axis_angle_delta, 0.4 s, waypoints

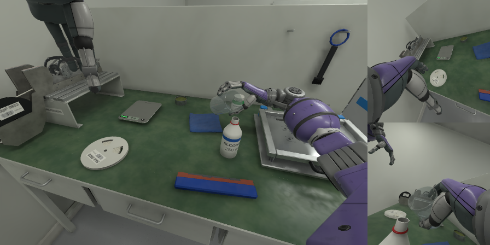R 539 -428 198, 36 75 -55, 55 30 78, 68, tips 15 6 124, 21 89 125, 4 89 125, -12 86 122. L 472 -34 385, 0 0 -100, -100 0 0, 96, tips 15 12 123, 21 -106 124, 4 -106 125, -13 -107 122. Camera 168 -43 465, 72 -40 -57, -49 -87 0

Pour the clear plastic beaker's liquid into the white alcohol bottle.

right position: 0.0 0.0 0.1; rotation: 0.14 -0.99 0.02 0.4; gripper: 5.3; thumb: 0.0 1.0 0.0; index: 0.0 -0.5 0.0; middle: 0.0 -0.2 0.0; ring: 0.0 -0.1 0.0
left position: 0.0 0.0 0.0
